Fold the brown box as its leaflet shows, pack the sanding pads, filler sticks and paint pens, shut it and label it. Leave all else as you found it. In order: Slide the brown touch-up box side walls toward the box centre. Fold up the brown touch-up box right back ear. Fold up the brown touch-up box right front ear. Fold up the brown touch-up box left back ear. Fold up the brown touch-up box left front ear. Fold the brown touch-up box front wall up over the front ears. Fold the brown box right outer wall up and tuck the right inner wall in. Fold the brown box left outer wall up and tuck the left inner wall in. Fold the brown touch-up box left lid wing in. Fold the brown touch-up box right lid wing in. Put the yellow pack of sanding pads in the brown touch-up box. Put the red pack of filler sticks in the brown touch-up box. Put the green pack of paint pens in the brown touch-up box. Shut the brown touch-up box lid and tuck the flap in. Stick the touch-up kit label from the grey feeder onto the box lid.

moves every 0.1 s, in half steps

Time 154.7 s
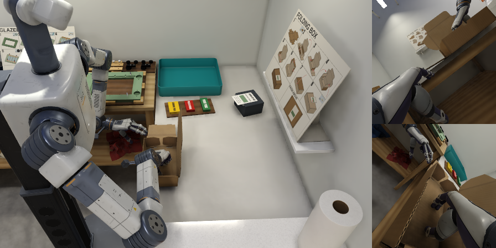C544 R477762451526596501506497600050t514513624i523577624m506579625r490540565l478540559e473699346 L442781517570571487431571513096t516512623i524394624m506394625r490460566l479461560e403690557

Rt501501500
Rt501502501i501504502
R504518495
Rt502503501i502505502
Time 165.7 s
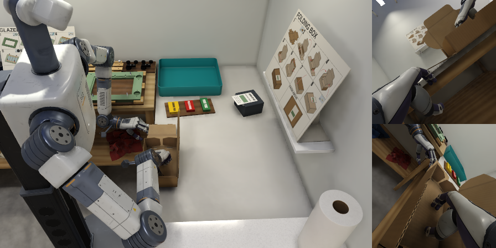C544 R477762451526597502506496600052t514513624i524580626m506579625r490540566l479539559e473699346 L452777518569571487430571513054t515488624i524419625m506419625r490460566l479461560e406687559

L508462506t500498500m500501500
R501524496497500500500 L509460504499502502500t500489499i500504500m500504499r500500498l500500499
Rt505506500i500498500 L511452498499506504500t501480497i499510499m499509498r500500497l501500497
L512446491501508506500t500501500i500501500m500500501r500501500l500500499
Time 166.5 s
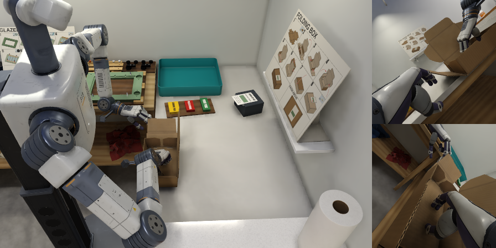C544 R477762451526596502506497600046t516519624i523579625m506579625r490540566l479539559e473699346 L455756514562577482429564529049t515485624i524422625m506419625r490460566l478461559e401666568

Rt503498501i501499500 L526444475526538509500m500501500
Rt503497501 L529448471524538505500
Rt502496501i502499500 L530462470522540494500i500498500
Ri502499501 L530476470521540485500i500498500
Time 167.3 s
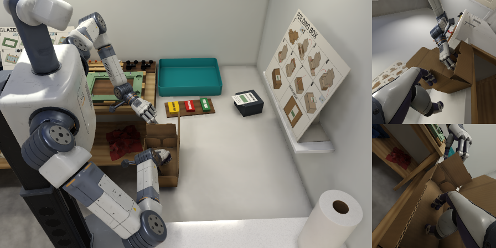C544 R477762452526596502506496600046t516518624i524578626m506579625r490540566l479539559e473699346 L466743501564571471471557577050t515486624i523420625m506420625r490460566l478461559e399655571

L529498474506540472500e542520496
Rt500492501i502501500 L527498477503536475500
Rt500491501 L518498486502520487500i501499500
L506502495501506496500
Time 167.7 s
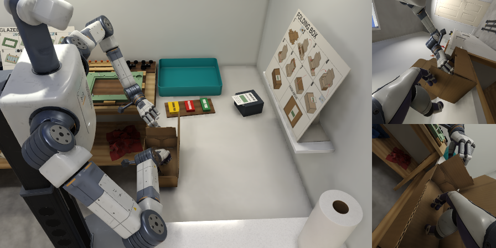C544 R477762452526597502506496600047t516517625i524578626m506579625r490540566l479539559e473699346 L470742497566563460495557582050t515486624i524420625m506420625r490460566l478461559e406659570

Rt500490501i501502500
hold
Rt500489500
L503500500
Rt500488500i501502500 L504500498
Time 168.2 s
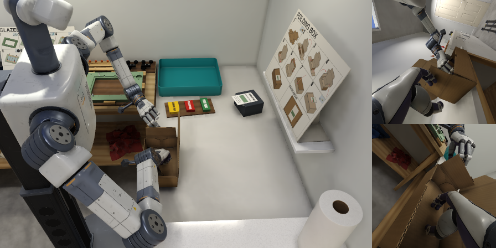C544 R477762452526597502506496600048t515517624i524579625m506579625r490540566l479539559e473699346 L470743497567563460496557582050t515486624i524420625m506420625r490460566l478461559e406659570

hold
Rt500488500 Li499500500
Rt500487500i500502500 L506502499
hold
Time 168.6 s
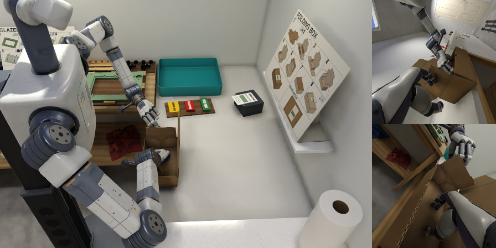C544 R477762452526597502506496600051t514513624i524579625m506579625r490540566l479539559e473699346 L470743497567563460496557582050t515486624i523421625m506420625r490460566l478461559e406659570

Li500499500
L504500491501498498500
R504524491t502493500 L509502477501498496500
Rt503495500 L511508466499496494500i501499500
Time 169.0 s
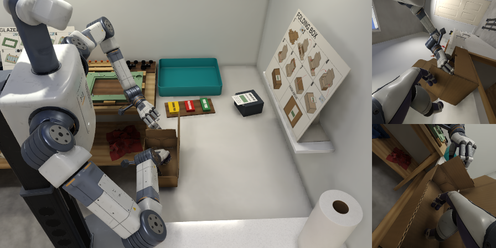C544 R477762452526596502505496600057t513507624i523579625m506579625r490540566l479539559e473699346 L471743494569561460496557582049t515486624i523422625m506420625r490460566l478461559e407660570

Rt503498501 L507516460500494493500
Rt504501501 L503526462502494494500i501497501
Rt504503501 L502532467501496496500i501496501
Rt504504501i501501501 L503538472i501495501
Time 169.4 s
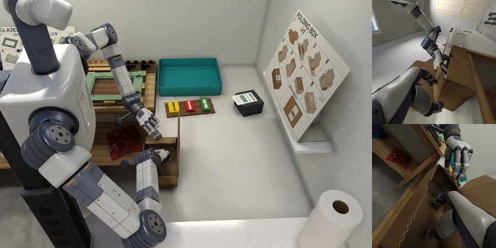C544 R477762452526596502506497600058t513507625i523580625m506579625r490540566l479539559e473699346 L472747487572558463496558582050t515486624i523421626m506420625r490460566l478461559e410667568

Rt505506500 L504542478i501496500
R506524492497502500500t505507500 L504534488
Rt505508500i501500501
Rt505509500 Li501500500
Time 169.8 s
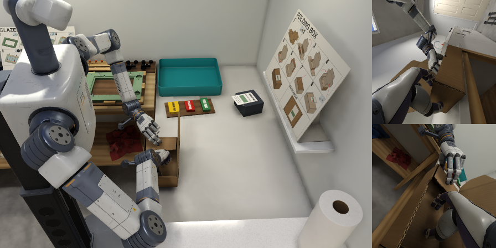C544 R477762451526597502506496600057t514508624i524581625m506579625r490540566l479539559e473699346 L472752484573558463496558582051t515486624i524418625m506420625r490460566l478461559e413672565

Rt506510500 Li501501500
Rt506511500i500499501 Lt500498500i501499500m500503500
Rt506512500i500498500 L504504501510500500500t500493500i500501500m500508500
L506506499524500501500t500492500i499504500m500503499r500500499l500500499
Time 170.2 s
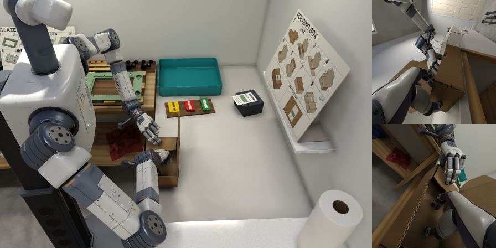C544 R477762451526597502506496600053t515512624i524581626m506579625r490540566l479539559e473699346 L472753485573560466496554584045t515482624i524418625m506425625r490460566l478461559e413672566

Rt505511499 L507506498533498502500r500500498
Rt505510499i500497500 L508506496536498502500t500495499i500506499m500501499r500500498l501499498
L510508497538500503500t500496499i500506500m500503500r500500498e492492504
L508508499535500503500
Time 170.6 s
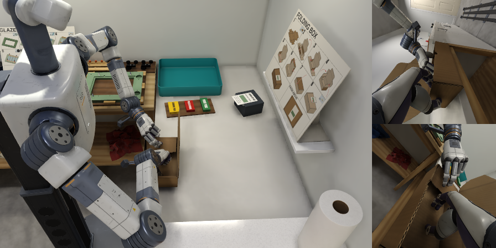C544 R477762451526596502506496600048t516517624i524581625m506579625r490540566l479539559e473699346 L472754484572566481495533594036t515476623i523422625m506426624r490460564l479460558e410670567

Rt504505500 L507512500528500503500t500497500i500505500m500503500
Rt503503501i501496500 L504516501520500503500t500497500
Rt503500501 L506518502516500502500t500497500i500504500m500502500
Rt502499501 L504518501514500501500t500497500i500503500m500502500
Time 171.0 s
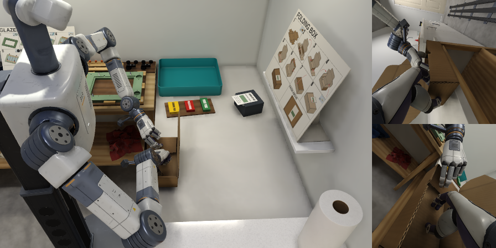C544 R477762451526597502506497600045t517520624i524580625m506579625r490540566l479539559e473699346 L473756484571570493495516599030t515473623i523426625m506430624r490460563l479460557e408671566

Rt502497501 L504518501513500500500t501496500i500504500m500503500
R506524492497500500500t501496501 L504518501513500500500t501495499i500505499m500503499r500500499l500500499
Rt501495501 L505516504509500502500t501493498i500506499m500504499
Rt501494501i500496500 L503510502504500501500t502492498m500504499r500499498l500500498
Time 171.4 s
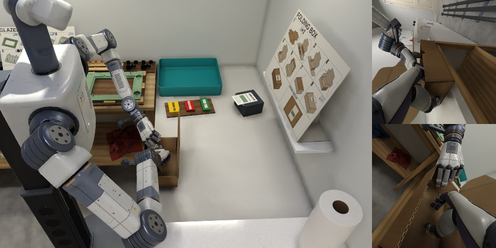C544 R477762452526597501506497600045t517520624i524579625m506579625r490540566l479539559e473699346 L473758485571570497495509599023t514470623i523430624m506433624r490460563l479460556e409673566

Rt500493501 Lt502492498i501504500r500499498
Rt500492501 Lt503491499i500504500m500503500r500499498l500499498
Lm500503500r500500497l500499498
Rt499491501 Lt503495499i500502500m500502500l500499498
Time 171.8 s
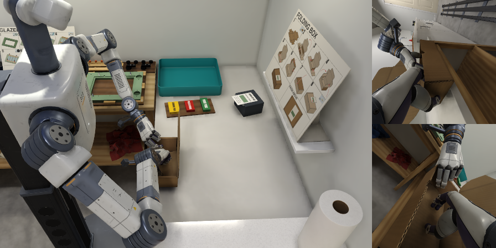C544 R477762452526597501506497600045t517519624i524578625m506579625r490540566l479539559e473699346 L473758485571570497495509600020t514469623i523432625m506435624r490459560l479459554e409673566

Rt499490501 Lt503498500i501500500m500501500r499499497l500499498
Ri501498501 Lm499500500
Rt498489501 Lt504486496i500506499m500505498r500499500l500501500
Rt498488501 L504506501502498501500t503482494i499508498m500507497r500500501
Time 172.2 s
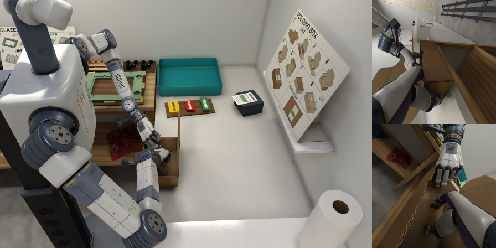C544 R477762452526597502506496600048t516516625i524578626m506579625r490540566l479539559e473699346 L473759485571570498495508600019t515469623i524433625m506436624r490458558l478459553e409673566

Ri501500500 Lt504480493i499509498m500508497l501501501
Rt499490500 L504504501503500500500t504480494i499509498m500509498r500500501
L503504502503500500500t504480493i499510498m500509497
L505506504t504478492
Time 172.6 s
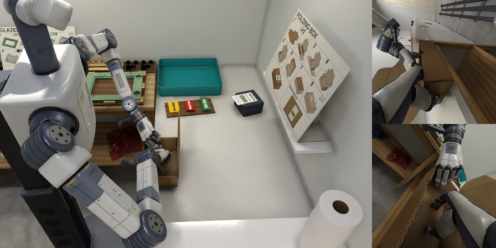C544 R477762452526597502506496600052t514512625i524578626m506579625r490540566l479539559e473699346 L473758485571570498495507600018t515468623i523433625m506436624r490458559l479460553e409673566

L505506504503498502500i499511497m499510496
Rt501496500i501500500 Lt504476491
Rt502498500 Lt504474490i498513496m499512495
Rt502500500 L505506504
R504524491t503501500 Lt505473489i498513496m500513495r500500499
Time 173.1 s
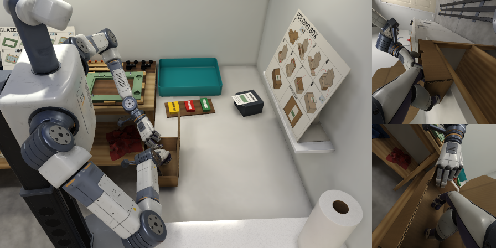C544 R477762452526596502506496600056t513508624i524579625m506579625r490540566l479539559e473699346 L473759485571571499495506600016t515467623i523434625m506437624r490458559l479460553e410672566

Rt503503500 L505506504t505472488i499514496l500499499
Rt504504500i500499500 Lt505471487m500514494
Rt504505500 L505504504494498498500t505470486i499515495
Rt504505500 L505502506487498498500
Rt505506500 L506500509481498499500t505468485i498516495m499515493r500500499
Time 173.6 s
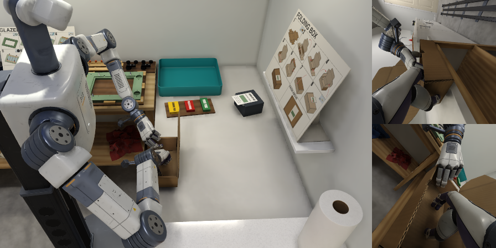C544 R477762451526597502506496600056t513509624i524580625m506579625r490540566l479539559e473699346 L473758485571570498495509600016t515467623i524435625m506437624r490458558l478459553e407673566

Rt505507500i500498501 L506498509474498498500
Rt505508500 L506496509468498499500t505468484i497517494m499517492r500499499l500500499
Rt506509500 L504492508464500498500t506468484i497516494m499519491
Rt506509500 L502488504462500497500t506469484i498513495m499519491
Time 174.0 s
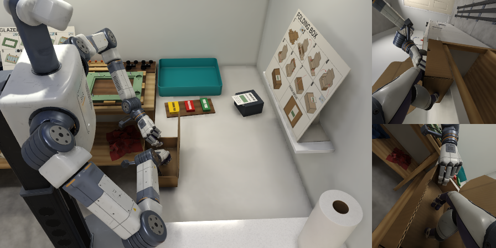C544 R477762452526597503505496600055t514510624i524580625m506579625r490540566l479539559e473699346 L473758487572568483494530595004t515461622i522443623m506440624r490457557l478459552e409672566

Rt506510500i500498501 L499488502471500499500t506469484m499519491r500500499
Ri500498501 L500490500486500499500t506467482i499511496m498521489
Rt505508500 Lt506466481i498512496m496523488
Lt506465480
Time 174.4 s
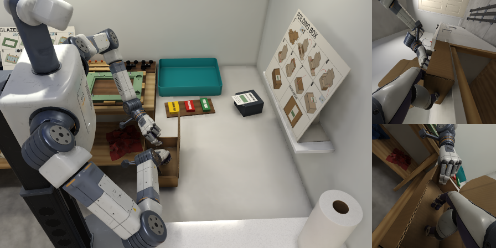C544 R477762452526597503505495600050t516515624i523579626m506579625r490540566l479539559e473699346 L473757487572564475495541591004t516461622i523444624m510440625r490457557l478459551e411672566

hold
L503492500501502508500t506471486i499508497m497519490r499499499l500499499
Rt503504500 L503492500506506522500t505476490i500505498m497516492
Rt502502501 L504490498511510533500t504480492i500503499m496514493
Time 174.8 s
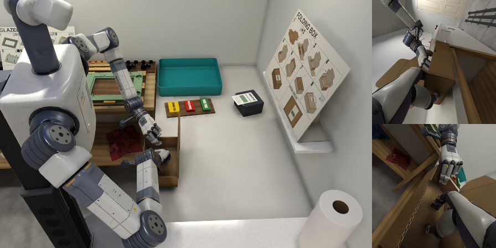C544 R477762452526597503505496600045t517519624i523579626m506579625r490540566l479539559e473699346 L473757487567570475494539592004t516462623i523444624m510441625r490457556l478458551e412670566

Rt501500501i501499500 L504492498513510537500t503482493i499501499m495513493
Rt501499501 L507492498514510535500t504483494i499500500
Rt501498501 L507494498512510534500t504484494i500499500m498511494
Rt500496501 L507494498513510537500t504485494m499509495
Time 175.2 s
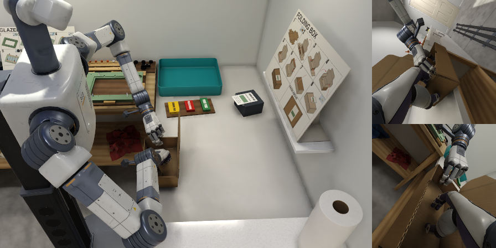C544 R477762452526597502506497600045t517520624i523579626m506579625r490540566l479539559e473699346 L473757487546586478494528596006t516464624i523443624m506442624r489457556l478458551e421662567

Rt500495501 L507494498513508537500t503484494
Rt500494500i501499500 L508494499512508534500t502485495i500503499m499507497
Rt499494500 L506498499511508528500t502486495e579448471
Rt499493500 L506498499511508526500e552470476
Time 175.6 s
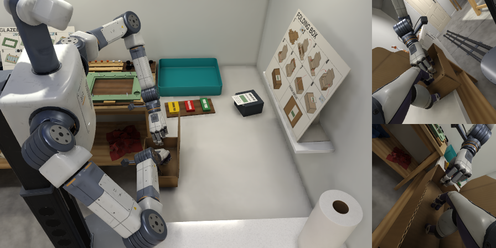C544 R477762452526597501506497600046t517519624i523578625m506579625r490540566l479539559e473699347 L473756486524596484495518598005t516463624i523443624m506442624r489457556l478458551e440650562

Rt499492501 L504504501507504520500i499502499e528490486
Rt498492501i502500500 L503512502
Rt498491501 L502518501
Rt498490501 L502522501t502488496m500506497
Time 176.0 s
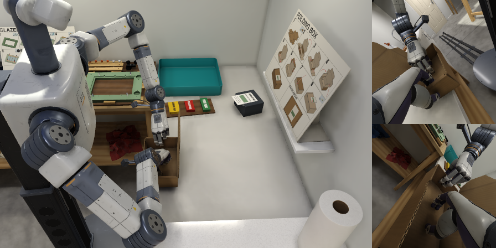C544 R477762452526597501506497600046t516519624i524579625m506579625r490540566l479539559e473699346 L473757487515598486495515599005t516462623i523443624m506442624r489457556l478458551e443649560

Rt498489501 L502528501
Rt498488501i501501501 L502532501
L502532501t501489497m500505499
Rt498488500
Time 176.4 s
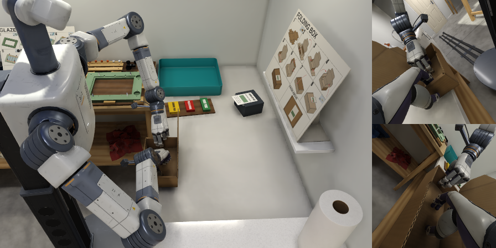C544 R477762452526596502506496600049t514515625i524578625m506579625r490540566l479539559e473699346 L473758486516598486496515599005t515463623i523443624m506443623r489456555l478458550e443651560

Rt500490500 L500528503502498504500
hold
Rt502495500i501501500
R507518490t502496500 L502522501502500504500t501488496
